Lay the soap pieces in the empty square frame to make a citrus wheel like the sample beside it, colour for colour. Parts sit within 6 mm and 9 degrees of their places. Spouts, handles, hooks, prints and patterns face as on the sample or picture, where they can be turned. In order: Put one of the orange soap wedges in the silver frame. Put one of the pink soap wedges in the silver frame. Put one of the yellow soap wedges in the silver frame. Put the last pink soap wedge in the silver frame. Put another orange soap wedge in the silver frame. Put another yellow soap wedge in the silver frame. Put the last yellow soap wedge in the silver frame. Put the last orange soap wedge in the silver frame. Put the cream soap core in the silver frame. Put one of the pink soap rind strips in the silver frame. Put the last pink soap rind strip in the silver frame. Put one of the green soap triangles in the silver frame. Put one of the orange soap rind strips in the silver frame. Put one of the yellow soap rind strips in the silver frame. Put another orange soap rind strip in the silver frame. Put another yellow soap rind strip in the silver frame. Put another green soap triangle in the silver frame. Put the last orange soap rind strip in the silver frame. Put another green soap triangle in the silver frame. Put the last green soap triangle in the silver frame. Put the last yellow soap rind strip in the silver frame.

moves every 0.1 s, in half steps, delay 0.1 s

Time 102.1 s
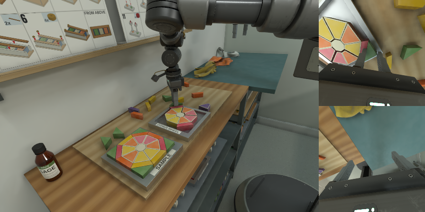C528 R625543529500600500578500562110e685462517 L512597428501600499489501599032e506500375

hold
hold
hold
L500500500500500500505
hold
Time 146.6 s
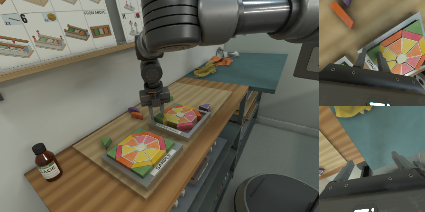C528 R625543529500600500578500562110e685462517 L491597402501599517599497511032e506506336

L500500500500500500505
hold
hold
hold
L502496499
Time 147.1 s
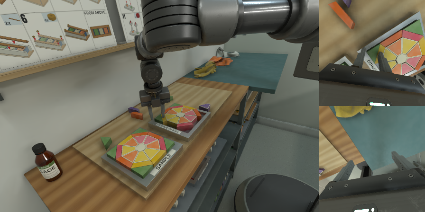C528 R625543529500600500578500562110e685462517 L491597402501599517599497511037e506506336

L502488499
L492480506503492501500e502486499
L477476516505476504500
L460480527508458507500
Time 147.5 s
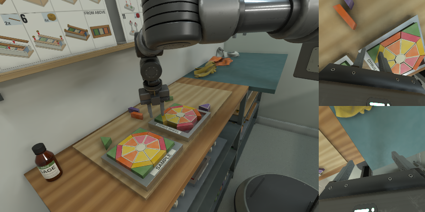C528 R625543529500600500578500562110e685462517 L490595403499598518599498515037e507505335

L447490537512444510500
L439498543514436511488
L437500544515434512500
L439500543515436512500
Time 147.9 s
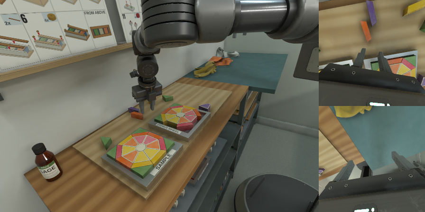C528 R625543529500600500578500562110e685463517 L479593410484596523584501554037e506505338

L443504538513440511500
L454508533510450511500
L467512524508464507500
L481510515505478504500
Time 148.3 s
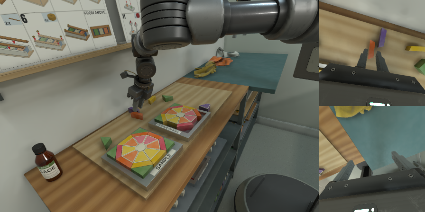C528 R625543530500600500578500562110e685463517 L468594418468592521556501583025e504507347

L491506505
L498502501501498502500e500494504
hold
hold
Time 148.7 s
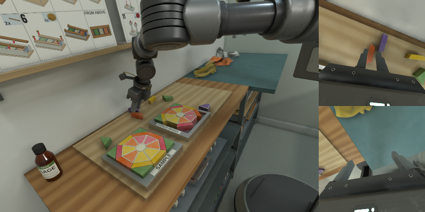C528 R625543529500600500578500562110e685462517 L466595419465591520550500586025e504508351

hold
hold
L500512500
L500524500
L500524500
